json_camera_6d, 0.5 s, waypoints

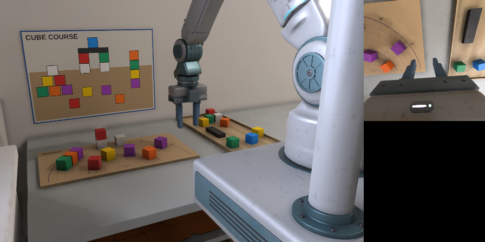R 19 6 1006, 1 95 30, 90 -14 41, 44. Base. Camera 382, -1 -96 -29
{"arm": {"position": [0.019, 0.006, 1.006], "rotation": [-0.434, -0.266, 0.861, 0.901, -0.136, 0.412], "gripper": 0.044}, "base": [0.000, 0.000, 0.000]}

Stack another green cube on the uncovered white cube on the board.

{"arm": {"position": [0.163, 0.028, 1.016], "rotation": [-0.441, -0.265, 0.858, 0.897, -0.138, 0.419], "gripper": 0.044}, "base": [0.000, 0.000, 0.000]}
